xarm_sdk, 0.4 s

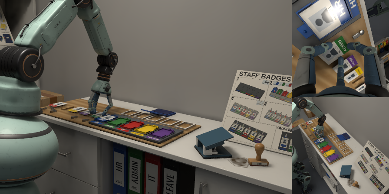R 393 54 36, -30 0 -95, -48 87 15, 45, tips 0 -32 146, 24 14 146, -27 17 147. Base. Camera -708 -1054 477, 78 58 -23, 60 -80 2
arm.set_servo_cartesian([393.5, 54.2, 36.2, 171.2, -15.0, -148.7])
arm.set_gripper_position(271)
arm.move_thumb(0.0, -32.1, 146.5)
arm.move_index(24.3, 14.1, 145.9)
arm.move_middle(-26.9, 16.9, 146.5)
base.move(0.0, 0.0, 0.0)

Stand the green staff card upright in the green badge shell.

arm.set_servo_cartesian([393.5, 54.2, 36.3, 171.2, -15.1, -148.7])
arm.set_gripper_position(154)
arm.move_thumb(0.0, -24.9, 144.5)
arm.move_index(19.7, 11.1, 143.4)
arm.move_middle(-18.7, 10.8, 143.5)
base.move(-0.1, 0.2, 0.0)
